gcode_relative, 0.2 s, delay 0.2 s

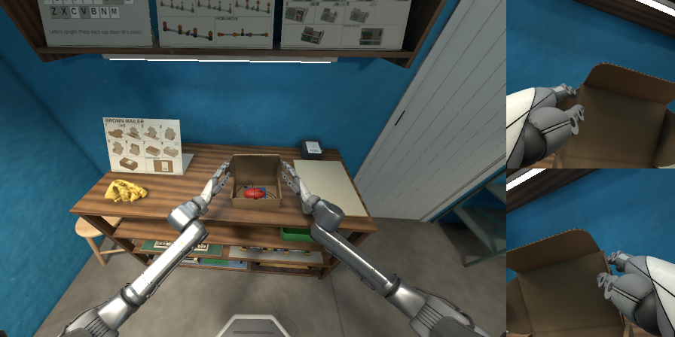R 612 -99 952, 34 82 -46, 89 -12 44, 40, tips 30 105 101, 27 156 103, 5 165 110, -19 157 105. L 606 87 952, 37 -81 -46, -88 -15 -44, 39, tips 30 -104 101, 28 -152 107, 4 -166 109, -19 -157 105. Base. Head 1 43. Camera 137 0 1505, 73 1 -69, 1 -100 0

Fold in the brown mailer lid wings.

T1 G91 G1 X-2.3 Y6.8 Z0.1 A0.0 B0.0 C0.0 S37.9
T1 M100 (index) 0.4 -1.9 1.5
T2 G91 G1 X-2.3 Y-5.4 Z0.3 A0.0 B0.0 C0.0 S39.6
